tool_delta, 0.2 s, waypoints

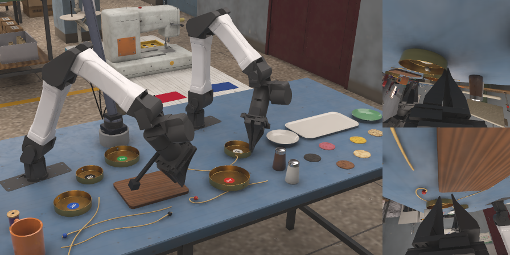R -28 742 1220, 45 79 40, -68 2 73, 24. L 204 761 1458, -24 76 -61, 94 3 -33, 2. Camera 782, 1 43 90, 100 -1 0

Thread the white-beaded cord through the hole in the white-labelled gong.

R494498485500499499499 L500500500500501501498
